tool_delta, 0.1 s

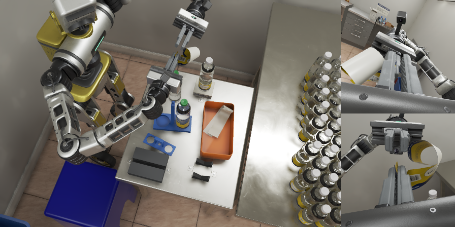R 17 937 656, 38 0 93, 93 -1 -38, 2. L 34 897 679, -37 0 -93, -89 -27 36, 10. Base. Camera 1393, 0 90 43, 100 0 0

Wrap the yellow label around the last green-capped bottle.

R500500500500500500498 L510497500500499475500 B500500500
